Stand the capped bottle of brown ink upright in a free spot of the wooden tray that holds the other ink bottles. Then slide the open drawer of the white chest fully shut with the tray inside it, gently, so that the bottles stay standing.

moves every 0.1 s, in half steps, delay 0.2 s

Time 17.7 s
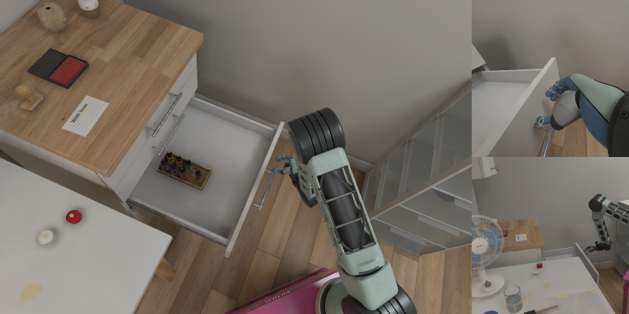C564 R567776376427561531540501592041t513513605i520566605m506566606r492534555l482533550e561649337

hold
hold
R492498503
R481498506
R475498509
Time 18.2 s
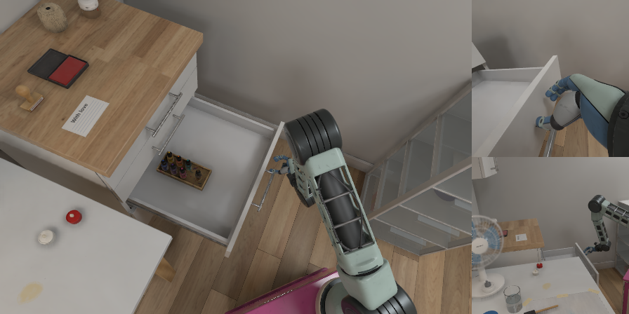C564 R565777377428562531540501592041t513513605i520566605m506566606r492534555l482533550e560651337

R472498513
R460498517
R447498520502498502500
R435498524i501502500e470500482
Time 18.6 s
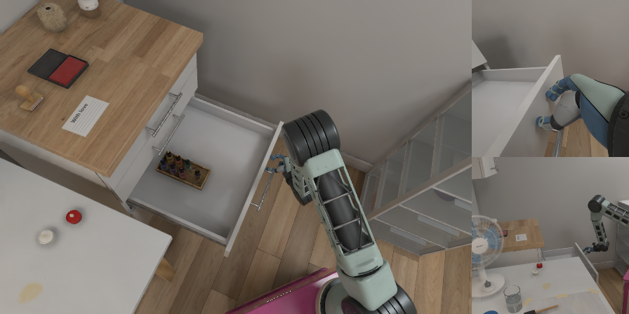C564 R561777379428562531540501591040t513513605i519565605m506566606r492534555l482533550e558650336

R426498529e464500478
R417496534e464500478
R413496536502500502500i502502501e466502480
R411496538e466506480
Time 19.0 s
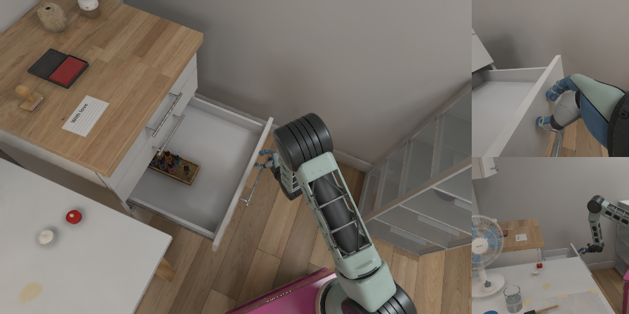C564 R548777384427561531540501592040t513513605i519565605m506566606r492534555l482533550e552650332

R409496537502498502500e466508482
R409496537
R411496538502500502500
R411496538
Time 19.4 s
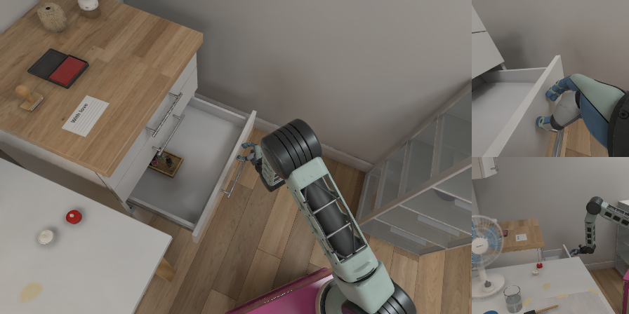C564 R530778392426560532540501592040t513513605i520565606m506566606r492534555l482533550e545651328

R411496536i502503500
R411494536502500502500e467522486
R411494538e465526486
R411494538502498502500i501502500e467530488
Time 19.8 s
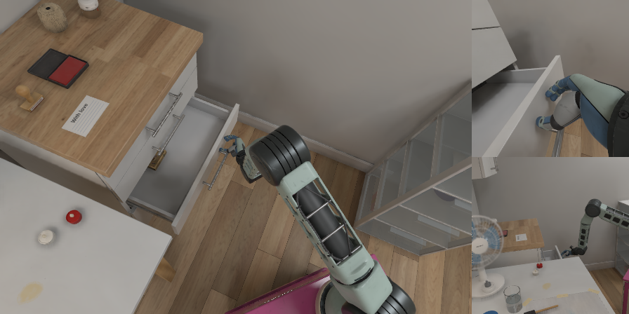C564 R511778400426559532540501592040t513513605i520565606m506566606r492534555l482533550e539654325

R413494536
R415496536502500502500
R419496535
R428496532502500502500
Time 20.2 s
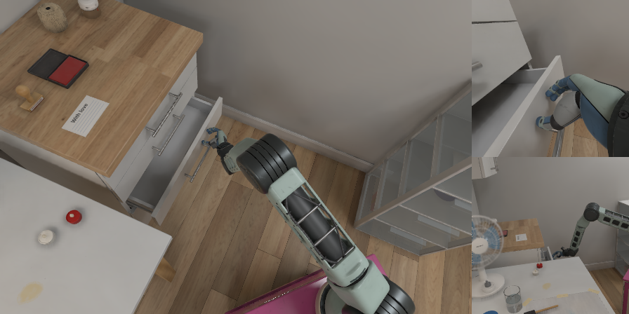C564 R492778408425558532540501592041t513513605i520566605m506566606r492534555l482533550e532660322

R436496527
R447496520
R458496517i501501500
R470498515
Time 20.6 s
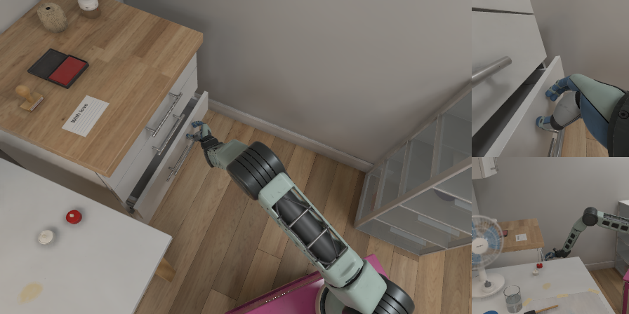C564 R477778415424556533540501592041t513513605i520566605m506566606r492534555l482533550e527667321

R477498509
hold
R498496500
R502496500i499499500
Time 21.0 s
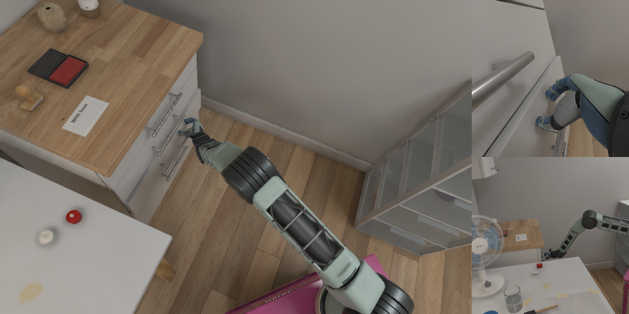C564 R469777418424556533540501592041t513513605i521567605m506566606r492534555l482533550e524672320

hold
hold
hold
hold
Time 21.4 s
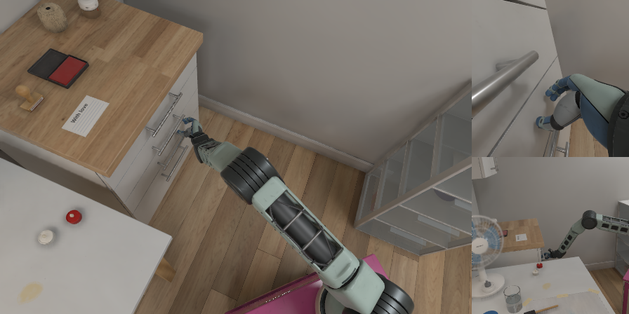C564 R468777418424556533540500592041t513513605i520567605m506566606r492534555l482533550e524672320

R502498500
hold
hold
hold
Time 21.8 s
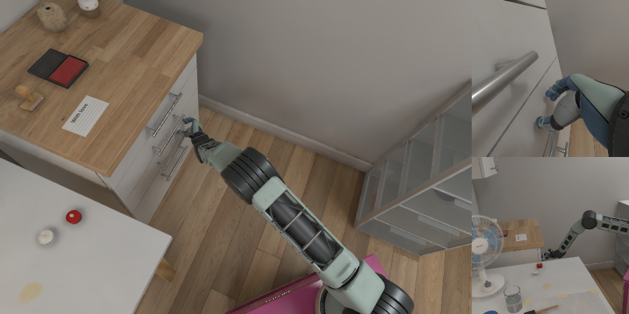C564 R469777418424556533540500592041t513513605i520566605m506566606r492534555l482533550e524672320

R500496500
R496496502
R492496503
R492498503
R494498503
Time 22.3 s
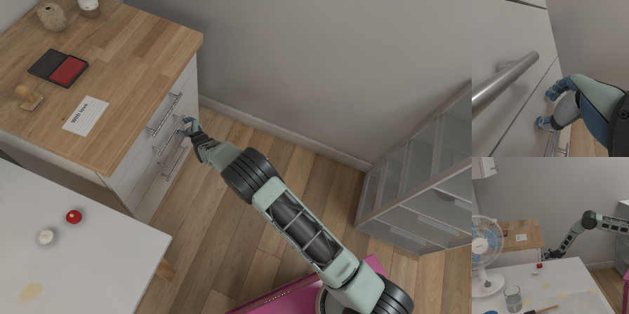C564 R468777419424556533540500592041t513513605i520566605m506566606r492534555l482533550e524672320

R492496503
R492496503
R492496503
R490498503
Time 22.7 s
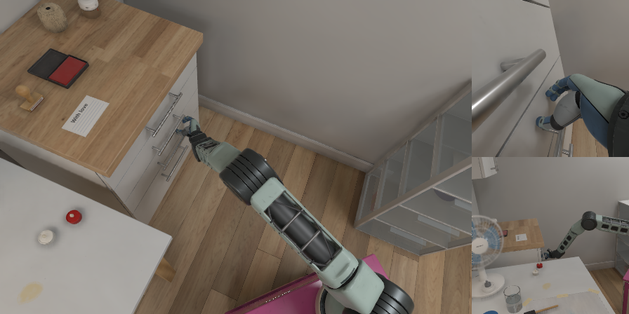C564 R466777420424556533540500592041t513513605i520566605m506566606r492534555l482533550e524674320

R500498496
hold
hold
hold
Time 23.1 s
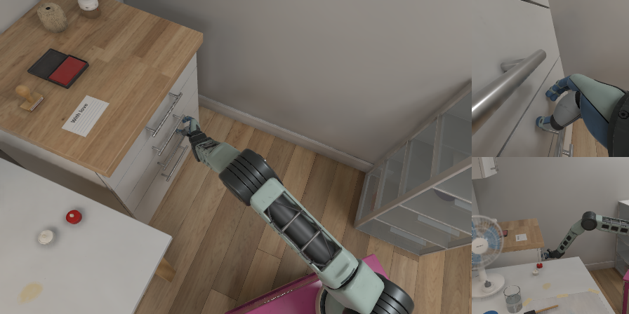C564 R466777420424556533540500592041t513513605i520566605m506566606r492534555l482533550e523674319

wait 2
R513490493
R530482487
R547474481
R557470475
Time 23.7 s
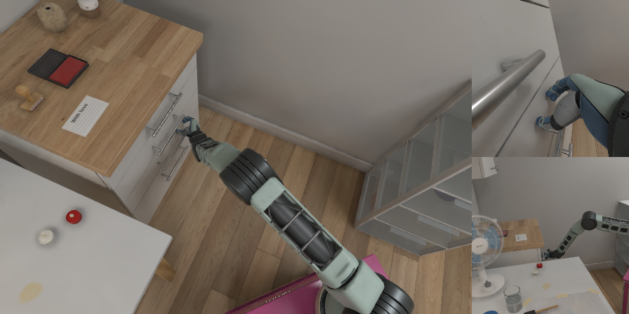C564 R467777419424556533540500592041t513513605i520566605m506566606r492534555l482533550e524672320

R564466471
R564466471
R557470475
R549474478
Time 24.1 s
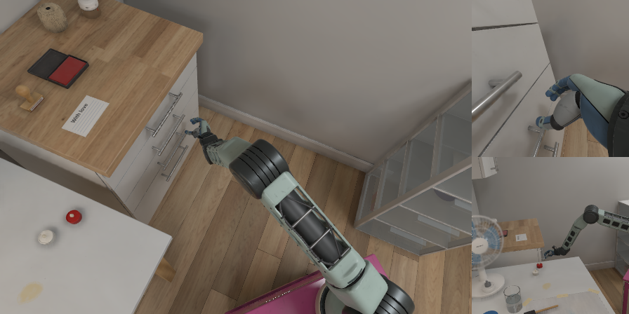C564 R479771414424556533540500592041t513513605i520566605m506566606r492534555l482533550e530661320

R538480484
R526484487
R513490493
hold
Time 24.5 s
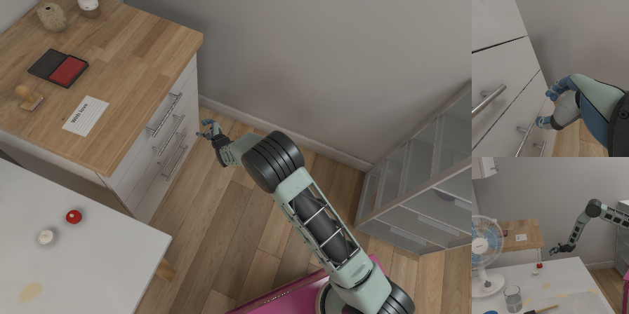C564 R490766410424556533540500592041t513513605i520566605m506566606r492534555l482533550e536652320

R502498500
hold
hold
hold
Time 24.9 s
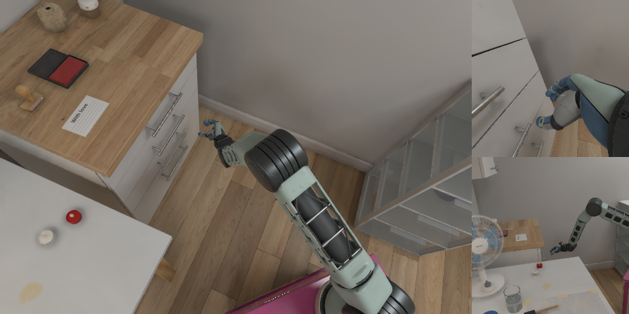C564 R491765409424556533540501592041t513513605i520566605m506566606r492534555l482533550e537650320

hold
hold
hold
hold
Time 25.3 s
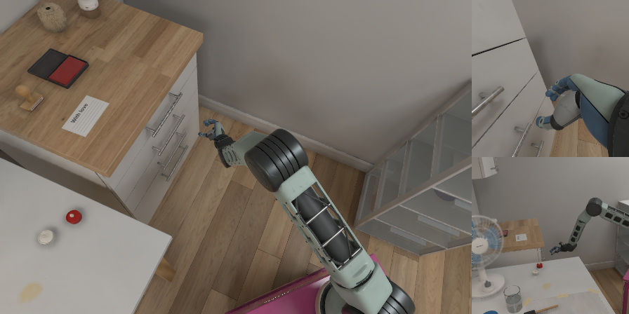C564 R491765409424556533540501592041t513513605i520566605m506566606r492534555l482533550e537650320

hold
hold
hold
hold
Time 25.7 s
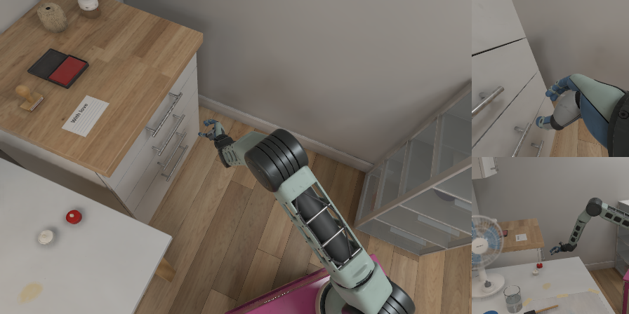C564 R491765409424556533540501592041t513513605i520566605m506566606r492534555l482533550e537650320

done
